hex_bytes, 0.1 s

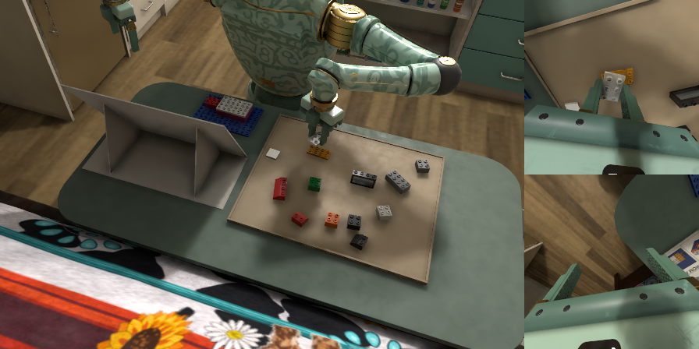R -393 775 1167, 0 100 0, 64 0 -77, 110. L 173 892 883, 1 100 0, 69 -1 -72, 31. Base. Camera 957, 2 77 64, 100 -2 0

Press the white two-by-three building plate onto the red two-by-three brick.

8008008008008008000007577107F17EC7EB8DBD16800800800
